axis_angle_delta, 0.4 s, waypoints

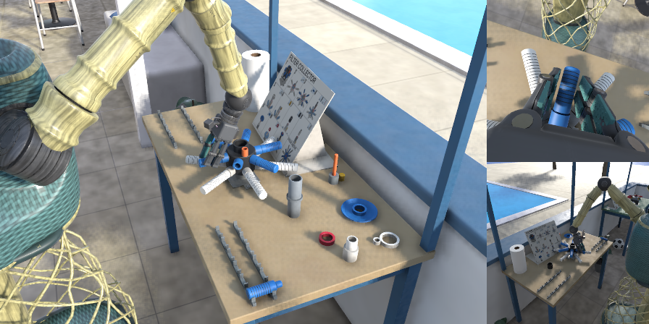R 599 -94 912, -45 12 -88, 26 96 0, 37. Base. Camera -61 -1192 1775, 48 67 -57, 80 -60 -2

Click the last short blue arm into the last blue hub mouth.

position: -0.1 -0.2 3.1; rotation: -0.47 -0.87 0.13 0.2; gripper: 3.6
base: 0.0 0.0 0.0
